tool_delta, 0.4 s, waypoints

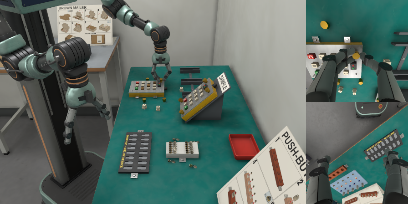R -219 477 628, 0 100 0, 61 0 80, 126, tips 0 -75 146, 12 74 147, -12 74 147. L 17 627 1214, 0 100 0, 100 0 -10, 10, tips 0 15 146, 12 -13 147, -12 -13 147. Base. Camera 679, -2 54 84, 100 4 0

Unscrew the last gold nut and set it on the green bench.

R500500500500500500500 L501500500500500444490t500492497i500503498m500505498 B500500500
